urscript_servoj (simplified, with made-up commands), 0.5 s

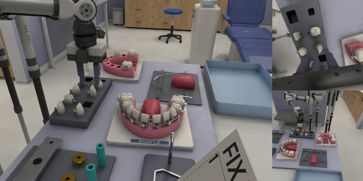R joints 60 102 -93 121 -81 82 -51, 657 2 88, 0 0 -100, 93 36 -1, 40. Torso joints 627. Base. Camera 1114 -470 414, -44 75 -49, 86 51 1
servoj([1.0444, 1.7772, -1.6228, 2.1033, -1.4155, 1.4284, -0.8984])
rq_move(163)
set_torso([0.627])
set_base([0.000, 0.000, 0.0000])

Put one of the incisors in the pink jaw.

servoj([1.0282, 1.7316, -1.7017, 2.1020, -1.4932, 1.3794, -0.8853])
